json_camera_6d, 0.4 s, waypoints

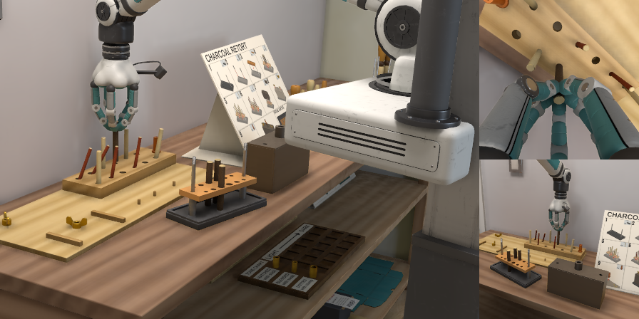R -276 -79 1778, -5 95 29, -66 19 -73, 6, tips 0 -11 146, 10 -4 146, 7 9 146, -7 9 147, -11 -3 146. Base. Camera 580, 6 -96 -29
{"arm": {"position": [-0.276, -0.079, 1.778], "rotation": [0.753, 0.230, -0.616, -0.656, 0.189, -0.731], "gripper": 0.006, "thumb": [0.000, -0.011, 0.146], "index": [0.010, -0.004, 0.146], "middle": [0.007, 0.009, 0.146], "ring": [-0.007, 0.009, 0.147], "little": [-0.011, -0.003, 0.146]}, "base": [0.000, 0.000, 0.000]}

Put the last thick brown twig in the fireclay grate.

{"arm": {"position": [-0.260, -0.101, 1.748], "rotation": [0.747, 0.231, -0.623, -0.663, 0.188, -0.725], "gripper": 0.015, "thumb": [0.002, 0.009, 0.133], "index": [-0.020, 0.006, 0.121], "middle": [-0.012, -0.013, 0.124], "ring": [0.013, -0.017, 0.122], "little": [0.018, 0.005, 0.123]}, "base": [0.000, 0.000, 0.001]}
